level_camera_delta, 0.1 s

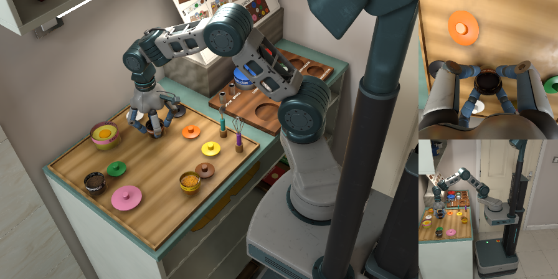R -241 972 1015, 0 100 0, -95 0 -30, 50, tips 0 -35 156, 35 0 156, 0 34 156, -34 0 156. Base. Camera 1838, -5 72 70, 100 7 0

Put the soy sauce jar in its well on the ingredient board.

R501498501500500500484t500525489i462500479m500462479r540500479 B500500500
